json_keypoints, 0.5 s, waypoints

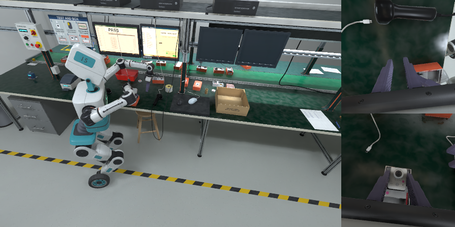R 379 271 820, 22 61 -76, 94 -34 0, 44. L 516 282 863, -17 6 -98, -34 -94 0, 28. Base. Camera 386 -1268 1838, 19 74 -64, 98 -22 3
{"right": {"points": [352.4, 198.2, 911.4, 349.0, 282.5, 820.2, 409.0, 260.5, 820.1]}, "left": {"points": [536.2, 273.7, 981.1, 508.0, 259.2, 862.9, 524.3, 303.9, 863.1]}, "base": [0.0, 0.0, 0.000]}

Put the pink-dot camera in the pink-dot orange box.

{"right": {"points": [352.7, 198.0, 902.7, 354.0, 280.8, 811.8, 404.6, 262.1, 811.5]}, "left": {"points": [536.2, 273.4, 981.3, 507.8, 259.0, 863.2, 524.1, 303.7, 863.4]}, "base": [-0.1, 0.0, 0.000]}
